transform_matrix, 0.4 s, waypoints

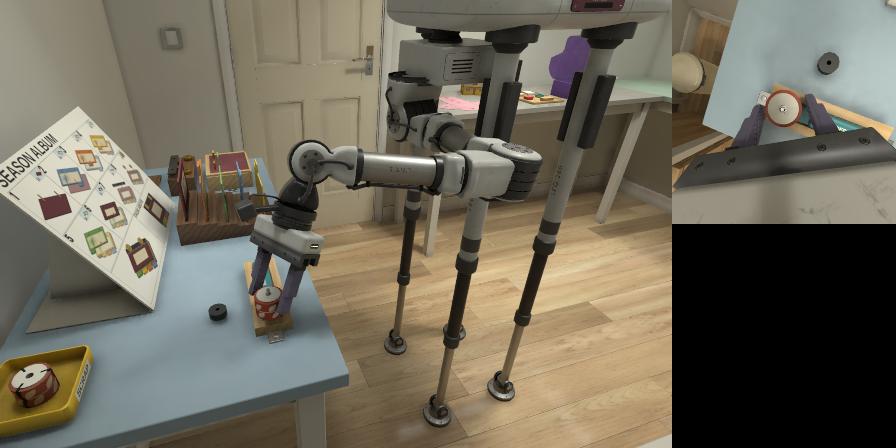R 682 386 51, 39 24 -89, 52 -85 0, 58. Base. Camera 732 882 460, -27 -83 -49, -95 31 -1
matrix: 0.755 0.524 0.395 0.682 0.466 -0.852 0.240 0.386 0.462 0.002 -0.887 0.051; gripper: 0.058
base: 0.000 0.000 0.000

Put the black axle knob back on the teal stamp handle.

matrix: 0.786 0.525 0.327 0.697 0.489 -0.851 0.192 0.381 0.379 0.009 -0.925 0.089
